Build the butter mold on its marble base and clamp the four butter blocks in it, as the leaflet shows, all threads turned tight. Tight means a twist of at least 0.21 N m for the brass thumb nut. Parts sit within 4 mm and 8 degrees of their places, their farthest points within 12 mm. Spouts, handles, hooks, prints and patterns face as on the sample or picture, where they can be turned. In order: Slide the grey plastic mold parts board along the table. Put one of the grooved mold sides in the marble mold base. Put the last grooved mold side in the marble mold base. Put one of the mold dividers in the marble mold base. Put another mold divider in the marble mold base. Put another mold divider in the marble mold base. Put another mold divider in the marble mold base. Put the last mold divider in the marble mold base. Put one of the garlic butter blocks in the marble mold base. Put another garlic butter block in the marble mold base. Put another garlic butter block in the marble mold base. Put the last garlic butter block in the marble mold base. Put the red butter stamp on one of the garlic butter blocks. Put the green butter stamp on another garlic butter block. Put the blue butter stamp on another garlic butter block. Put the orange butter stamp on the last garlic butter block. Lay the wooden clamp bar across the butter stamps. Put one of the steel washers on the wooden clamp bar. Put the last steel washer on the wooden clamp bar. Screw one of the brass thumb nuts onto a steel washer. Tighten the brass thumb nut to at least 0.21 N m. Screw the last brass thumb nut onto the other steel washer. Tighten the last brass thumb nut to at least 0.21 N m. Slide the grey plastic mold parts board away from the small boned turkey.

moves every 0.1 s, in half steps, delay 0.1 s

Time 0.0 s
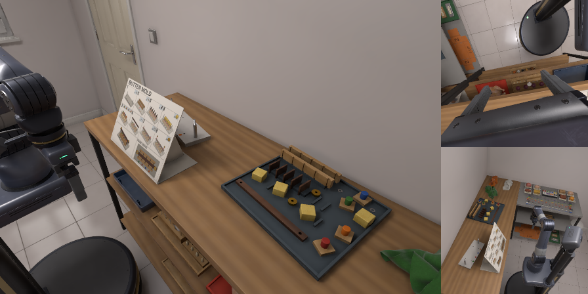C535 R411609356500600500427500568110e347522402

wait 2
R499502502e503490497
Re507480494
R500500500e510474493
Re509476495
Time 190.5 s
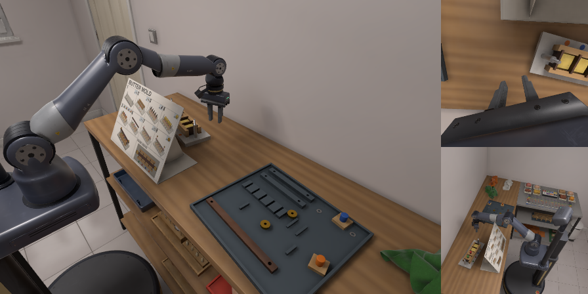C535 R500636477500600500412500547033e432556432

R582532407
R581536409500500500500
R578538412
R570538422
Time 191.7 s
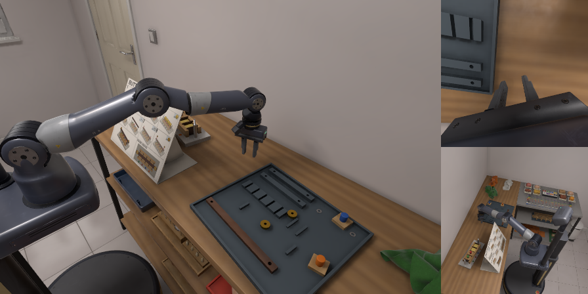C535 R529652445500600500412500547033e449580418

hold
R497498501
hold
R497498501
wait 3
B500495500
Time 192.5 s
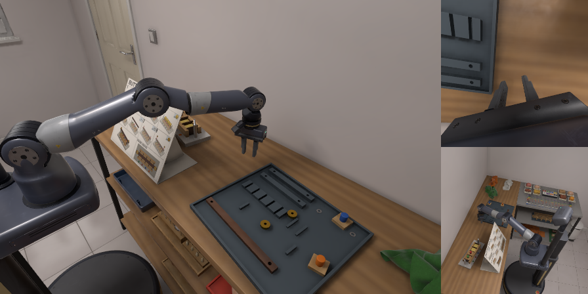C535 R529652445500600500412500547033e449580419

B500487500
B500477500
B500467500
B500459500
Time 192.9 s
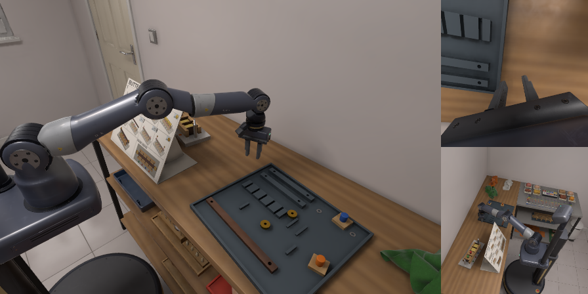C535 R534651439500600500412500547033e455580412

B500451501
B500444501
B500439500
B500435500
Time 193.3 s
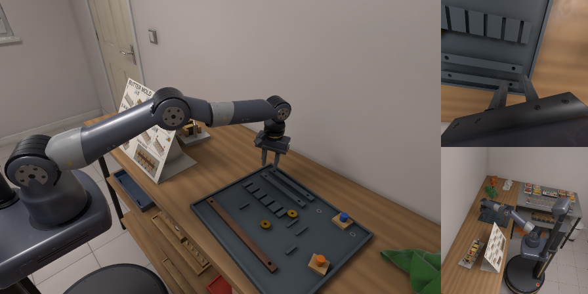C535 R550652421500600500412500547033e471580394

B500432500
B500432500
B500433500
B500435501
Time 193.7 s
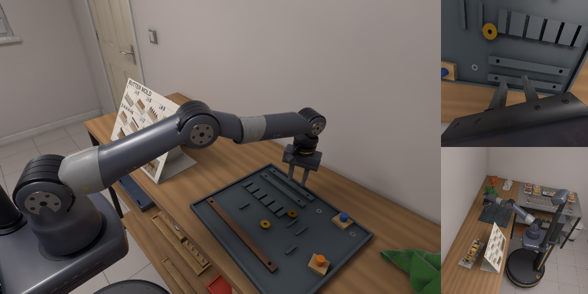C535 R570652399500600500412500547033e491580372

B500438501
B500443500
B500450500
B500458500
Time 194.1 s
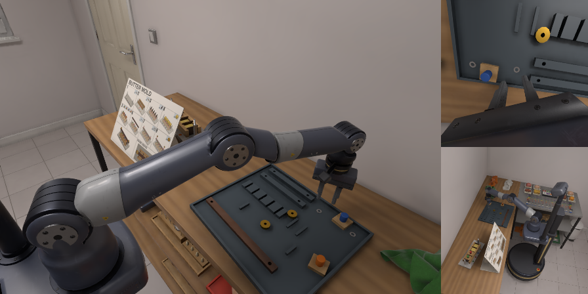C535 R585652382500600500411500547033e504580357

B500466500
B500476500
B500485500
hold
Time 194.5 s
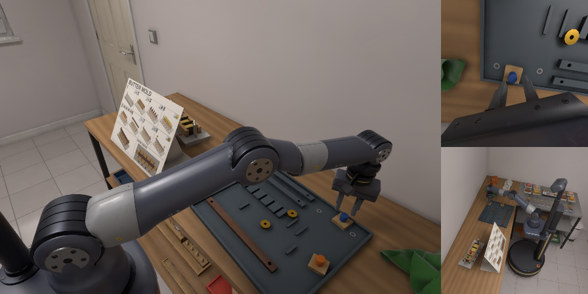C535 R594652372500600500411500546033e514580346

hold
hold
hold
hold
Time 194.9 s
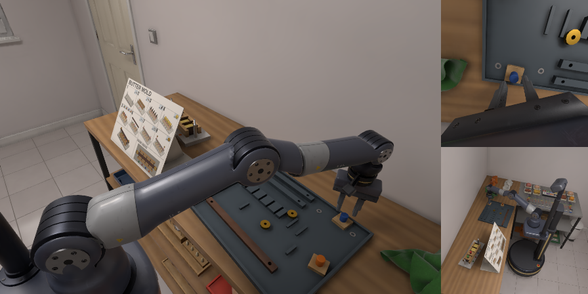C535 R594652372500600500411500546033e515580345

hold
hold
R498506499
R496516499500502500500
R496528499
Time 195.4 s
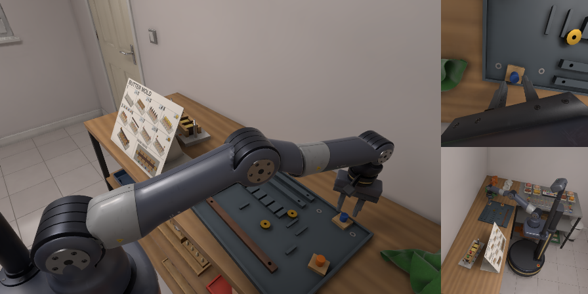C535 R595652372500600500411500546033e515580345

R498532499
R498526499
R498516499
hold
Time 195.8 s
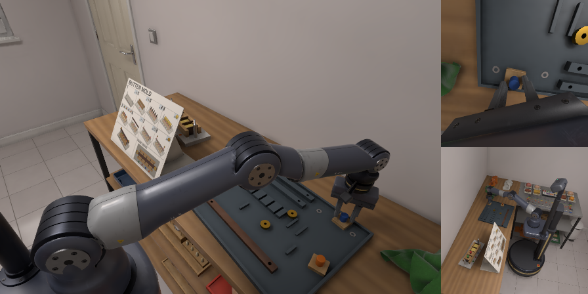C535 R594658372500600500412500547033e516583345

hold
hold
R498498499500500500481
hold
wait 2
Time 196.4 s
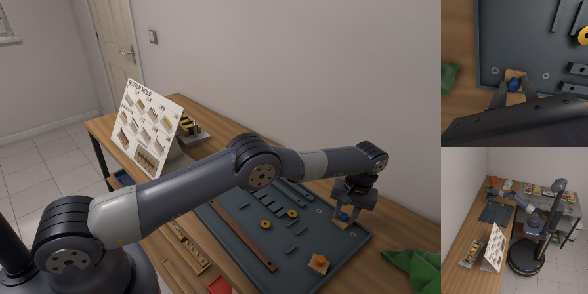C535 R594660372500600500412500547033e516583345

hold
hold
hold
hold
hold
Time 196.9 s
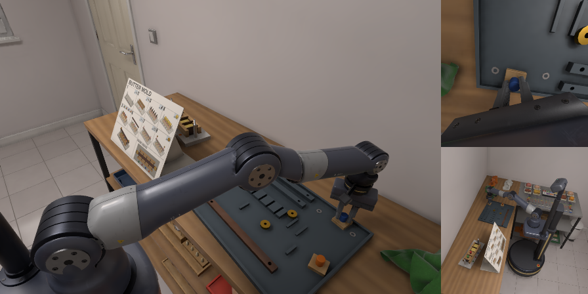C535 R594660372500600500412500547021e516583345

hold
R498490499500500500490
R498474499
R491452508
R475432523
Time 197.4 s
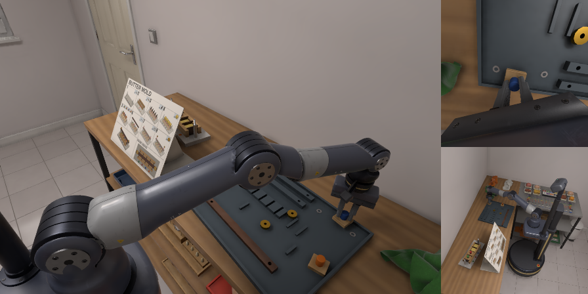C535 R594656372500600500412500547020e516582345

R454424543
R435430562
R422440575
R419450578
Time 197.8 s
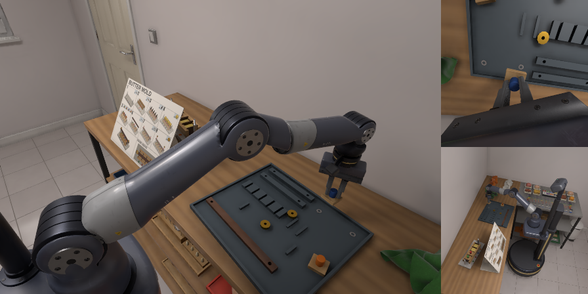C535 R583641383500600500412501547020e509567349

R416456579
R416462581500502500500
R416466581
R414468581
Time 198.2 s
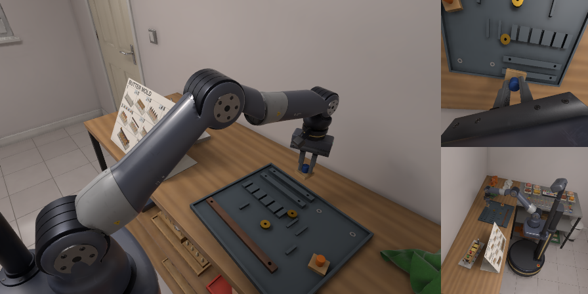C535 R563632403501600499412501548020e494552358

R413470583
R416472581
R413474583
R413474583
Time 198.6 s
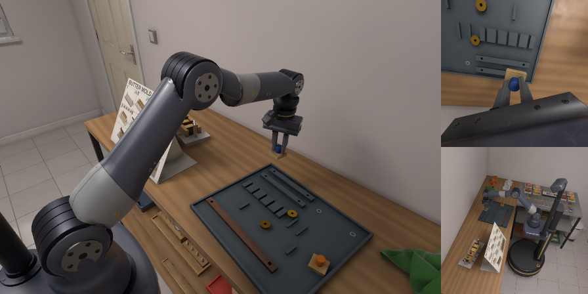C535 R547626419501600499412501548020e486548364

R413476583
R415476583
R412480584
R413486583502502501500
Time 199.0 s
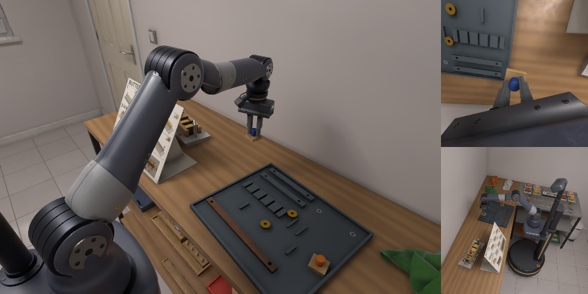C535 R525621440501600499412501548020e475547374

R413490583
R413498583
R419512576
R432528564
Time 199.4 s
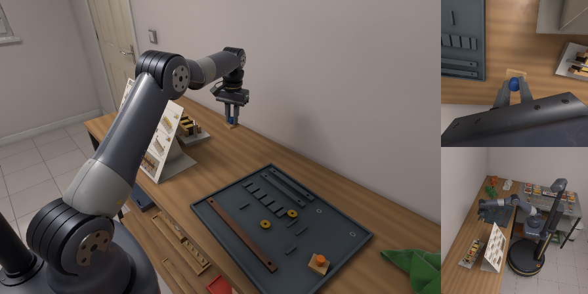C535 R509621456501600500413501549020e469551381

R454536543
R476534521
R492524506
hold
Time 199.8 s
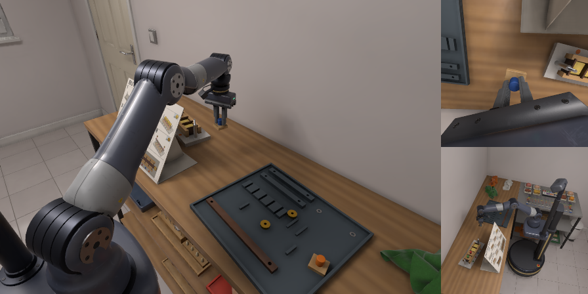C535 R500629465501600500413501549020e465558389

hold
R499498496
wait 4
R501498496
R502498494
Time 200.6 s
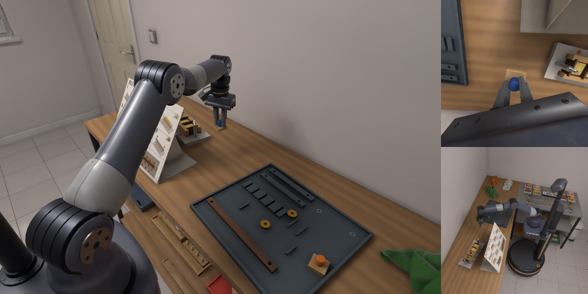C535 R500629465501600500413500549020e465558389

hold
hold
hold
B500503500
B500512500
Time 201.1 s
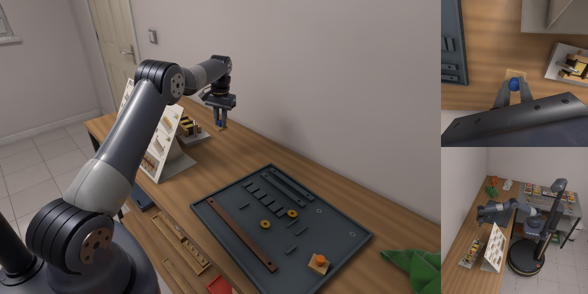C535 R500629465500600500413500549020e465558389

R498498499 B500525500
B500537500
B500548500
B500555500
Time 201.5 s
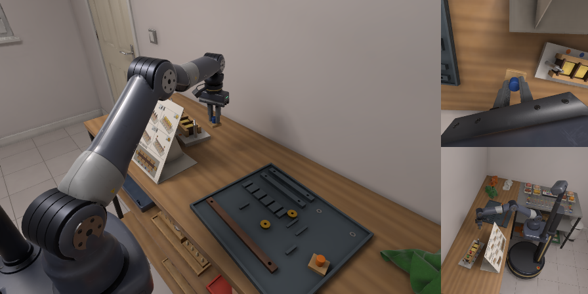C535 R492629473500600500413500549020e459558396

R498498499 B500560499
B500563499
B500563500
B500558500
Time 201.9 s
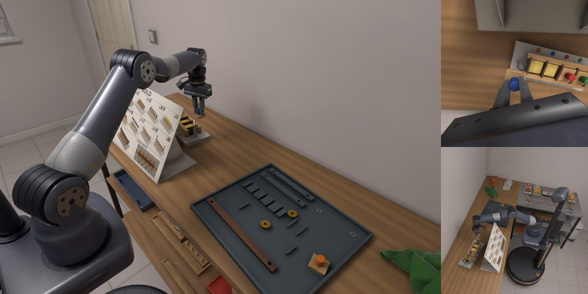C535 R475629493501600500413500549020e442558415

B500553500
B500544500
B500533500
B500521500
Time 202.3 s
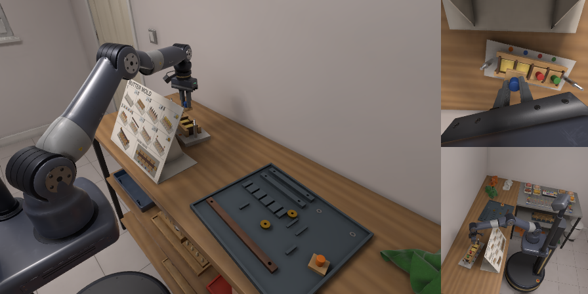C535 R460629510501600500413501549020e426558432

hold
hold
hold
hold
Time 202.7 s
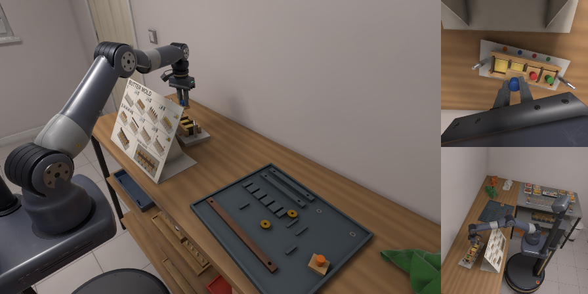C535 R458629512500600500413500549020e423557436

hold
hold
hold
R500512500
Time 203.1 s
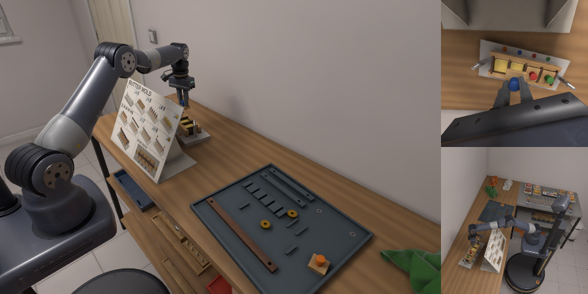C535 R458629512501600500413500549020e422558436

R499530502
R498550506
R498558506
R499550504
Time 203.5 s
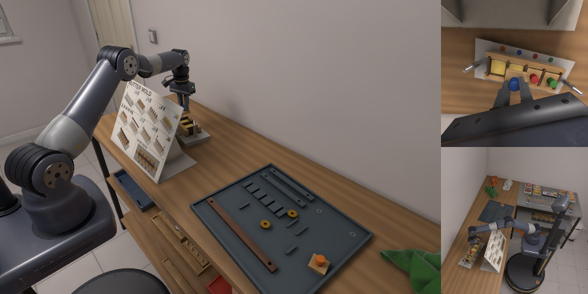C535 R458639514500600500413500549020e423562439

R500534500
R499516497
R499504496
hold
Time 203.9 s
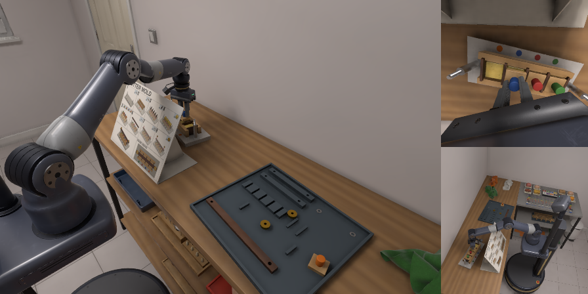C535 R458644514501600500413500549020e423564439

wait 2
R501500498499500502500
R501502498
R499504497
R499506497
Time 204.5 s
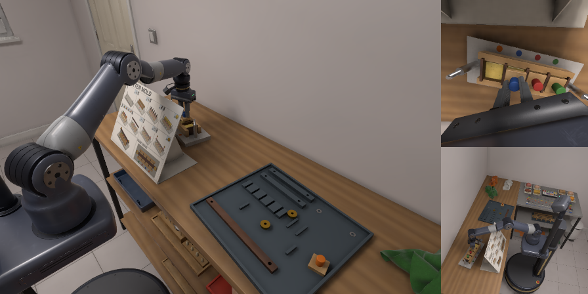C535 R458645514500600500413500549020e424565440

R499508497
R501508498
R501506498
R501506496
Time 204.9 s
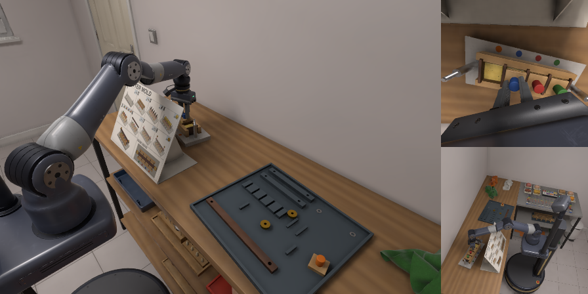C535 R458647514500600500413500549020e424566440

R499506496
R499506497
R499504497
hold
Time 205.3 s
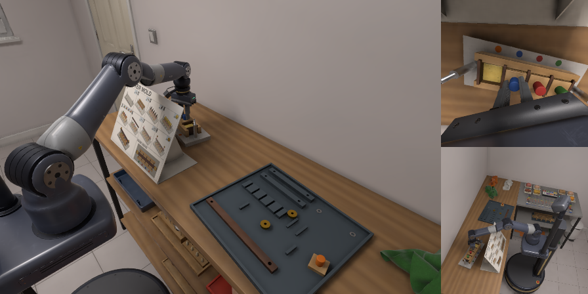C535 R458648514500600500413500549020e424566440

hold
R499498497498500499513
hold
hold
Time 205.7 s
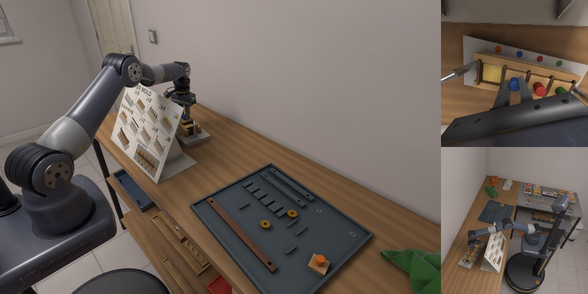C535 R458649514500600499413501549024e424567441

hold
R501488496502500501500
R501470496
R506444489502502501500
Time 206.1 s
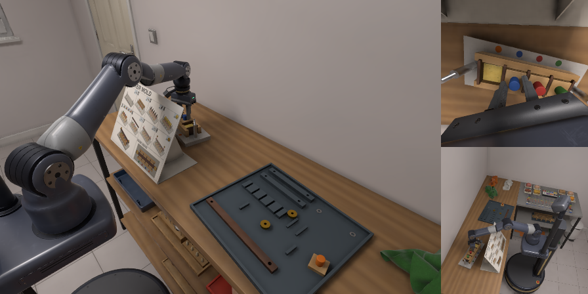C535 R458647514500600499413500549033e424566440

R512418477
R526406454502504501500
R540412431500506500500
R551428410501510498500
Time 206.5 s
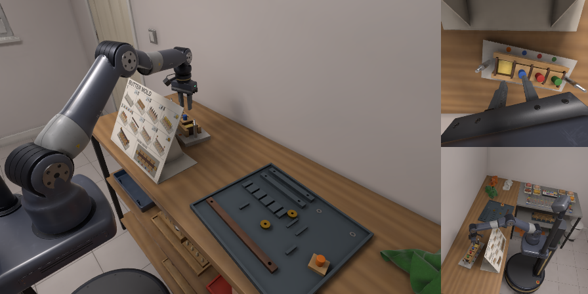C535 R462630507500600501414499551033e424557435

R558446397501512498500
R562464392503512499500
R565476389503512499500
R564486386500512500500
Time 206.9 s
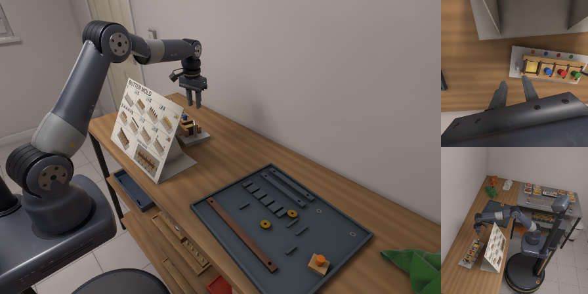C535 R475620486501600502419500558033e427541420

R565494387500512500500
R565500387501512498500
R565504387501514498500
R565508387501514498500
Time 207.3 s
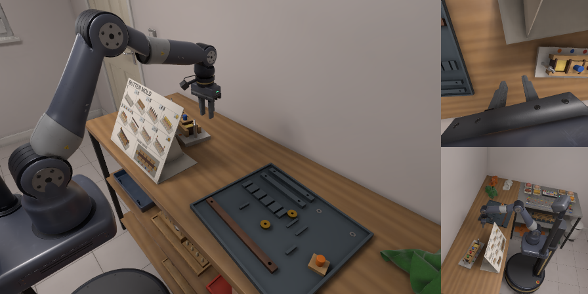C535 R491620458502600503425499567033e431533403

R565514387501512498500
R564516391501512498500
R565518389501512498500
R562518390501512498500
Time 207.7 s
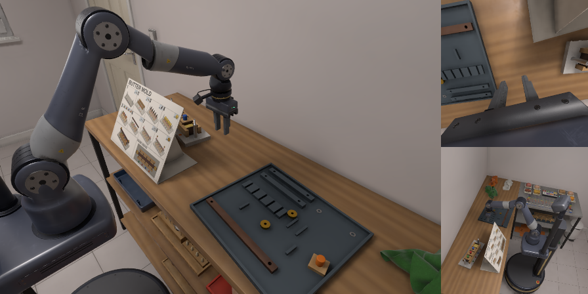C535 R505623434503600504432499573033e437531393

R564520391501514496500
R564520391501514496500
R562520390501512498500
R562520390499512497500
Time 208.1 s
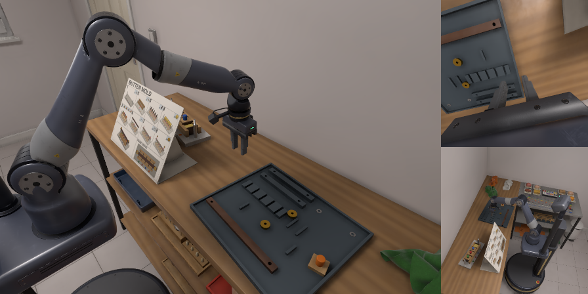C535 R519628410505600505439499580033e444534383

R565522389499512497500
R563522393501512498500
R564522391501514498500
R562522392501512498500
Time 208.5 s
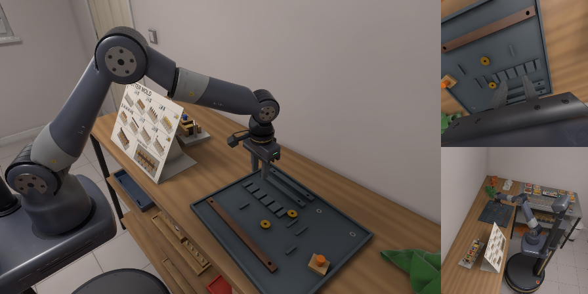C535 R532632389506600504446499584033e452538376

R562524390501512496500
R561526394499512496500
R563526393499512497500
R563528393501512498500
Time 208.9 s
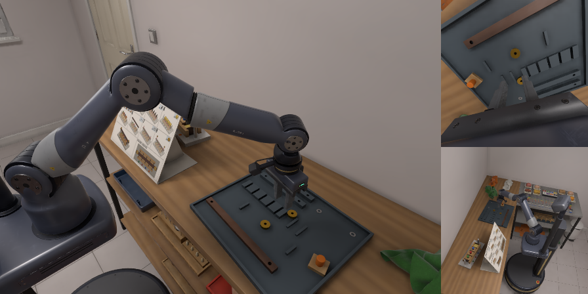C535 R546638366508600504454500589033e461548365

R561532394501510498500
R557534401499506497500
R553538412499504497500
R541536436
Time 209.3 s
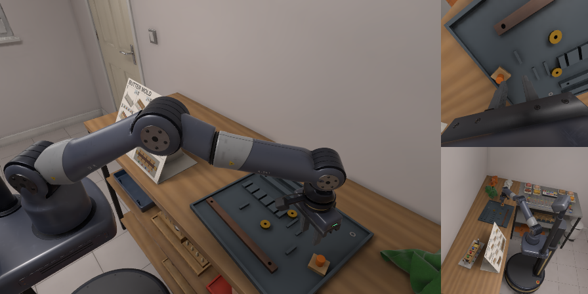C535 R560645343508600504460500592033e472567354

R523532463
R510522484
R503508497
hold
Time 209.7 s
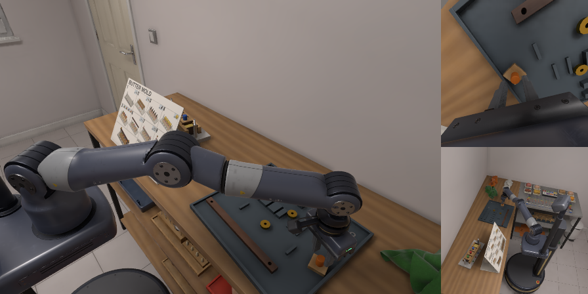C535 R565652336509600504460500592033e476584348

hold
hold
hold
R497498503
hold
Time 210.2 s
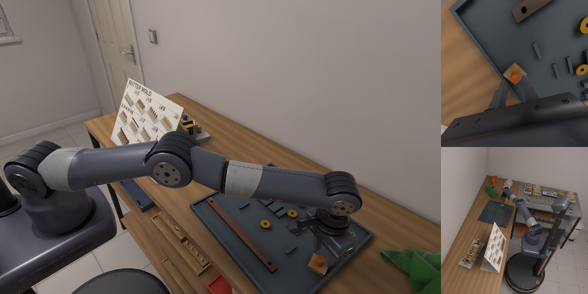C535 R565652336509600504460500592033e477584348

R497498503
hold
hold
hold
R498504499
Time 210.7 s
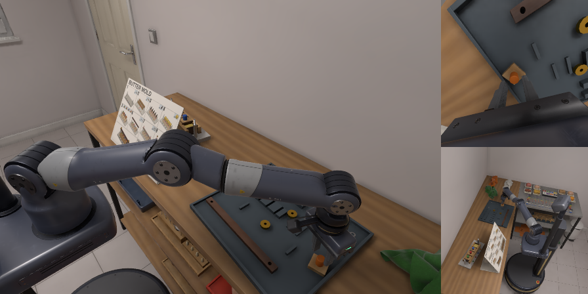C535 R564652336509600504460500592033e476583349

R498514499
R500526500
R501530503
R501526503
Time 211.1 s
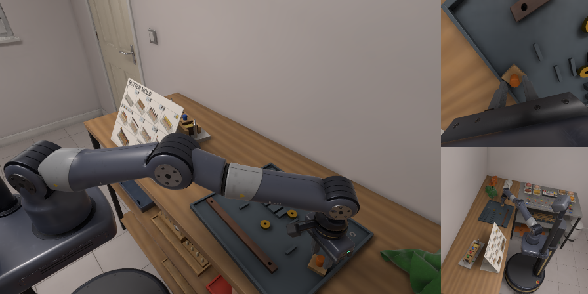C535 R565656336509600504460500592033e477585349

R499516502
R498506499
hold
hold
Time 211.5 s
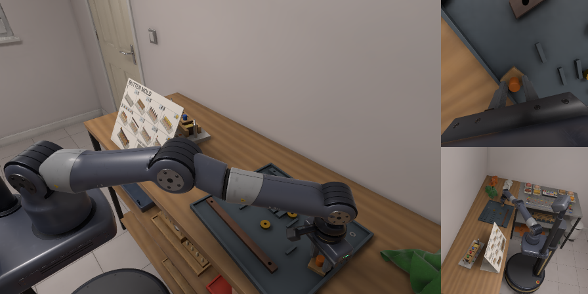C535 R565660337509600504460500592033e477588349

hold
R497498501501500498481
hold
R498496499500500500500
hold
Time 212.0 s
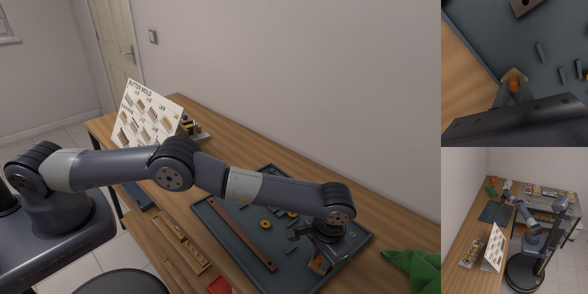C535 R565660337510599504460500592021e477588349

hold
hold
R497488501
R497470503500500500490
R488450517
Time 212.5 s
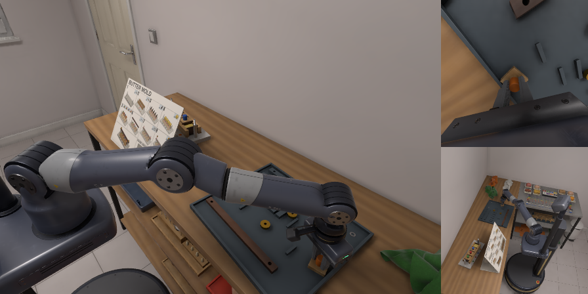C535 R565659336510599504460500592021e477588349

R473434542500502500500
R457428570
R445438589500504500500
R437448601499506502500
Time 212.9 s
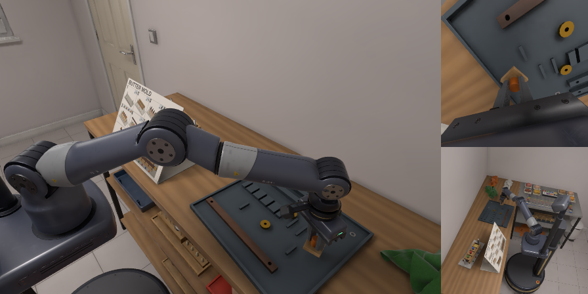C535 R560646345510599504461500592020e473569354

R433456606499508502500
R432462608500508500500
R432466608502508501500
R431468610502508501500
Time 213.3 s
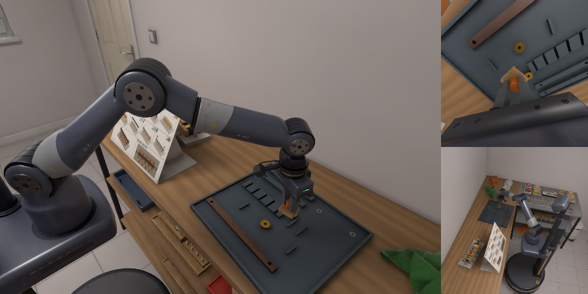C535 R545636371510599503467501594020e459545368

R431470612502508501500
R431474610500508500500
R432476608499508502500
R432476608501508503500
